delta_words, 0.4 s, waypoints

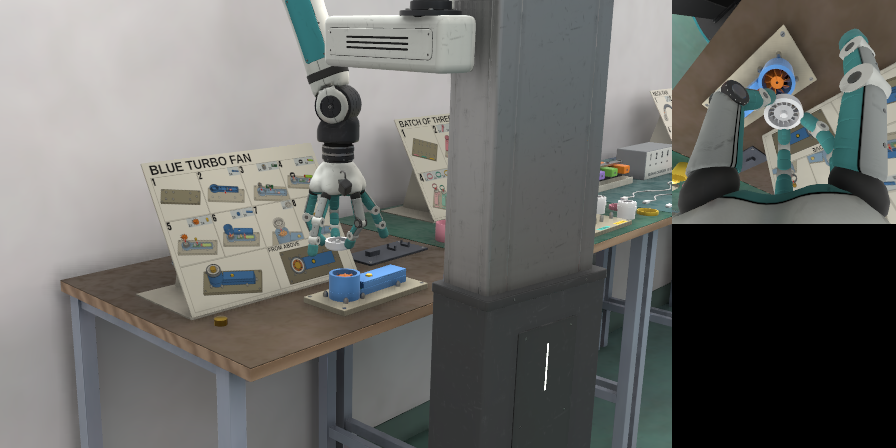R 6 394 1506, 0 100 0, -69 0 73, 43, tips 0 -29 146, 89 -29 145, 18 23 147, -18 24 146, -93 -30 143. Base. Camera 518, 0 24 97, 100 -1 0

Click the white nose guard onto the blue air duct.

R right 14 down 34 near 13 tipaway 0 close 14t500513495i500500500m493488495r507490495l503501501 B500500500
